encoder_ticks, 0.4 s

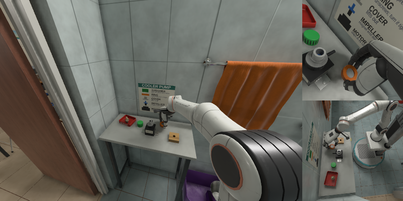R joints -15 10 100 -6 37 -14, 667 188 52, 1 1 -100, 95 30 1, 48, tips 21 31 176, 34 101 178, 8 100 178, -14 59 82, -30 59 74. Torso joints 311. Camera 31 173 586, 87 16 -46, 18 -98 0
1882,2166,3190,1980,2468,1883,48,21,31,176,34,101,178,8,100,178,-14,59,82,-30,59,74,311

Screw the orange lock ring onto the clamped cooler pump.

1867,2136,3116,1927,2589,1878,34,23,58,170,32,88,176,8,87,174,-15,61,79,-30,59,72,311
